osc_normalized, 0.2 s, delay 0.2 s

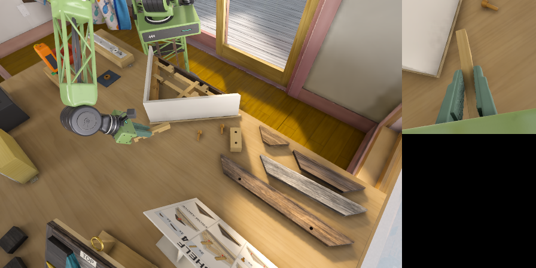R 901 -134 48, -16 66 -74, 97 24 1, 17. Base. Camera 1398 -25 703, -55 9 -83, 23 97 -5

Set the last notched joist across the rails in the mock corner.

[0.013, -0.002, 0.170, -0.060, -0.014, -0.332, 0.85, 0.000, 0.000, 0.000]
